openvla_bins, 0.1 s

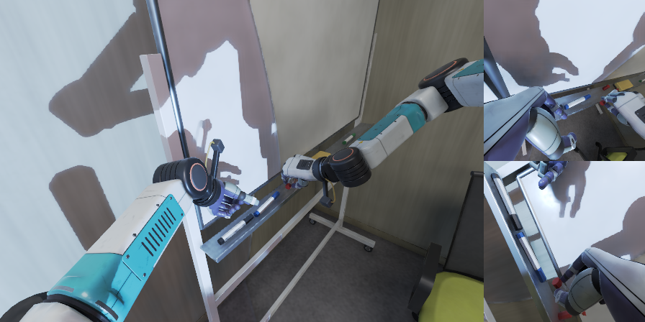R 152 70 702, 1 47 88, -86 -45 25, 0, tips 15 34 121, 16 61 122, 7 33 70, -8 29 64, -17 31 56. L 21 101 553, 86 35 36, 43 -13 -89, 13, tips 15 -25 122, 15 -70 123, 7 -36 87, -8 -31 78, -18 -32 70. Camera 1419, -7 -88 -47

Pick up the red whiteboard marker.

123 132 121 138 118 127 0 128 126 129 128 130 129 128 128 128 128 128 128 128 128 128 128 128 128 128 128 128 34 128 128 128 128 128 128 128 128 128 128 128 128 128 128 128
